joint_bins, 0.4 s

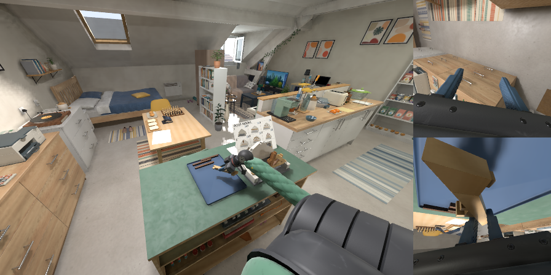R joints -17 45 16 118 -118 62 151, 615 -524 948, 62 29 -73, -55 82 -13, 18. L joints 54 85 -69 137 -131 59 -46, 596 391 1098, 57 -9 -82, -77 28 -57, 70. Torso joints 830. Base. Camera 129 -52 1611, 68 -50 -53, -59 -81 0

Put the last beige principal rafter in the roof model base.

102 135 146 137 131 106 75 0 128 128 128 128 128 128 128 163 128 128 128 128
